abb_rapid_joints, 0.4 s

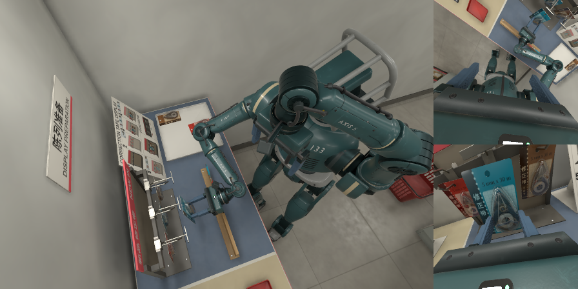R joints 59 28 -94 109 -17 -103 107, 530 -139 155, 91 -36 -22, -39 -92 -10, 52. L joints 158 2 -119 54 158 -115 49, 351 28 623, 0 0 -100, 0 -100 0, 110. Torso joints 445. Base. Camera 639 166 1106, -34 -43 -84, -77 64 -1
T_ROB_R: MoveAbsJ [58.9,28.1,-93.5,108.5,-16.8,-102.7,107.0], vmax, fine, tool0;
T_ROB_R: g_MoveTo 52.4;
T_ROB_L: MoveAbsJ [158.3,2.1,-118.8,53.6,157.9,-115.4,49.3], vmax, fine, tool0;
T_ROB_L: g_MoveTo 110.0;
Set_torso [445.0];
Set_base [0.0,0.0,0.0];

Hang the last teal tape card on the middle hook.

T_ROB_R: MoveAbsJ [60.0,28.9,-91.4,106.1,-15.4,-98.9,106.5], vmax, fine, tool0;
T_ROB_R: g_MoveTo 49.8;
Set_base [-0.1,0.0,0.0];
